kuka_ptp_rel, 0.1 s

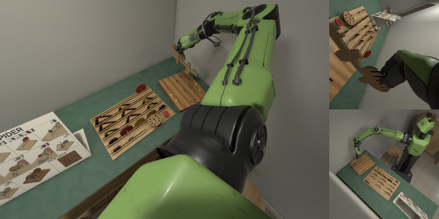R joints -38 98 51 62 28, 438 -648 298, 58 -22 -79, 38 92 3, 1, tips 15 38 124, 23 54 125, 6 54 125, -10 43 55. Torso joints 799. Base. Head -52 58. Camera 93 -54 740, 33 -42 -85, -79 -62 0

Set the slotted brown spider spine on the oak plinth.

PTP_REL {A1 -0.08, A2 -0.09, A3 0.23, A4 -0.29, A5 -0.12}
GRIP(0.0)
SET_torso({t1 -10.0})
